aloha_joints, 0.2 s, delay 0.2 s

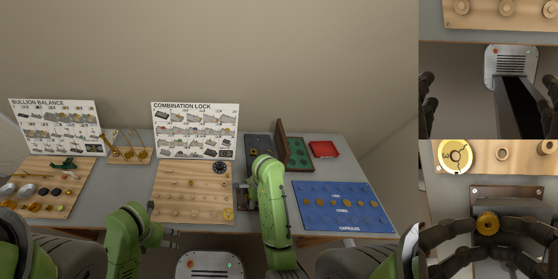R joints -6 -21 25 112 111 158 114, 356 -170 74, 0 0 -100, 100 4 0, 23, tips 18 -19 131, 18 20 132, -18 7 130, -18 -7 130. L joints -6 -53 25 143 116 153 -149, 188 187 121, 0 0 -100, 0 -100 0, 126, tips 18 74 147, 18 -74 147, -18 -74 147, -18 74 147. Torso joints 787. Base. Camera 105 2 796, 61 1 -79, 2 -100 0
[-0.097, -0.932, 0.431, 2.501, 2.020, 2.668, -2.595, 1.00, 0.018, 0.074, 0.147, 0.018, -0.074, 0.147, -0.018, -0.074, 0.147, -0.018, 0.074, 0.147, -0.099, -0.368, 0.445, 1.956, 1.934, 2.765, 1.998, 0.18, 0.018, -0.019, 0.131, 0.018, 0.020, 0.132, -0.018, 0.007, 0.130, -0.018, -0.007, 0.130, 0.787, 0.000, 0.000, 0.000]

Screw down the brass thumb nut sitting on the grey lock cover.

[-0.097, -0.932, 0.430, 2.501, 2.020, 2.668, -2.595, 1.00, 0.018, 0.074, 0.147, 0.018, -0.074, 0.147, -0.018, -0.074, 0.147, -0.018, 0.074, 0.147, -0.119, -0.498, 0.784, 1.750, 1.933, 2.766, 1.164, 0.30, 0.018, -0.025, 0.131, 0.018, 0.027, 0.131, -0.018, 0.024, 0.131, -0.018, -0.024, 0.131, 0.787, 0.000, 0.000, 0.000]
